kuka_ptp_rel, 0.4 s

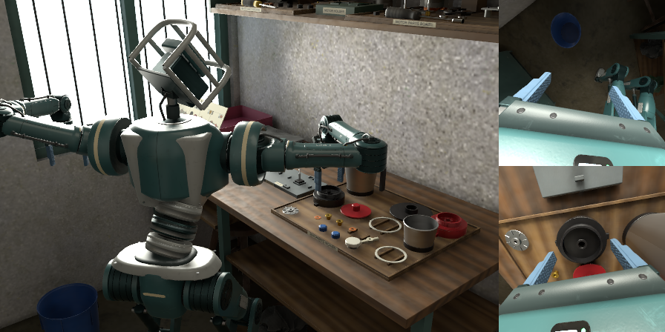R joints 97 87 -97 116 -90 89 -25, 359 -408 78, 0 0 -100, 81 -59 0, 102. L joints 56 131 -56 129 111 -82 13, 195 476 160, -1 0 -100, 17 -99 0, 110. Torso joints 272. Base. Camera -1211 -536 779, 90 23 -38, 24 -97 -3

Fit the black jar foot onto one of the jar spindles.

R: PTP_REL {A1 -1.31, A2 0.09, A3 -0.78, A4 0.08, A5 -1.10, A6 -1.73, A7 -0.14}
